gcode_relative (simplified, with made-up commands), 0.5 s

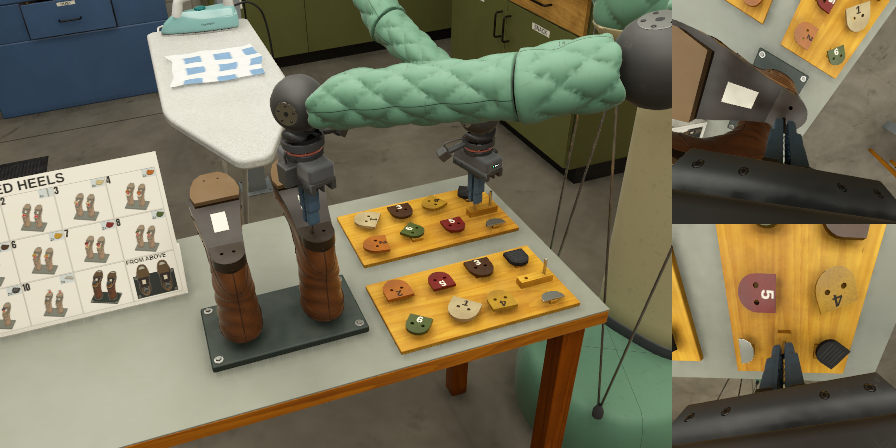R 396 -211 58, 0 0 -100, -8 -100 0, 5. L 878 -150 257, 0 1 -100, 8 100 1, 5. Base. Camera 1377 656 886, -46 -68 -57, -80 60 -7

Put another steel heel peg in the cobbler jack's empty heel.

T1 G91 G1 X0.5 Y0.0 Z20.9 A0.0 B0.0 C0.0 S0.0
T2 G91 G1 X0.6 Y0.6 Z0.1 A0.1 B0.0 C0.0 S19.5
